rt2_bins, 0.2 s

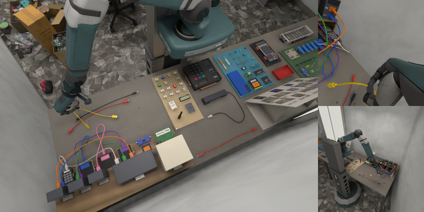R 121 -605 952, -2 0 -100, 11 -99 0, 0, tips 17 37 105, 20 48 106, 6 45 63. Base. Camera 520 -355 1690, -33 18 -93, 40 92 3

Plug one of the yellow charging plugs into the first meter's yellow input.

0 118 127 109 129 125 120 254 128 128 128 128 128 128 128 128 128 128 128 128
